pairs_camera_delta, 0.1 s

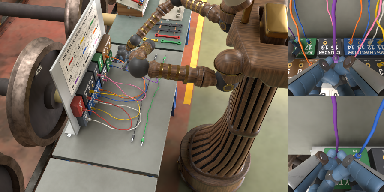R -209 -278 2371, -52 45 73, -74 20 -65, 0, tips 0 27 132, -29 1 101, 7 10 175, -5 -6 176. L -118 -191 2086, -53 44 73, 43 88 -22, 0, tips 0 -28 134, -29 -2 101, 4 -16 175, -15 4 174. Base. Camera 1705, -4 -64 -77

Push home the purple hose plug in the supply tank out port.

R: position x=-12 y=-5 z=+2 rotation rx=+0.1 ry=-0.3 rz=+0.3 thumb thumb_x=+0 thumb_y=+7 thumb_z=-13 index index_x=+4 index_y=-1 index_z=+13 middle middle_x=-8 middle_y=-10 middle_z=-4 ring ring_x=-16 ring_y=+11 ring_z=+8 | L: position x=-1 y=+0 z=+1 rotation rx=+0.0 ry=+0.0 rz=+0.0 thumb thumb_x=+0 thumb_y=-6 thumb_z=-13 index index_x=+4 index_y=+2 index_z=+12 middle middle_x=-8 middle_y=+12 middle_z=-7 ring ring_x=+12 ring_y=-7 ring_z=-7 | base forward=+0 left=+0 turn_left=+0.0
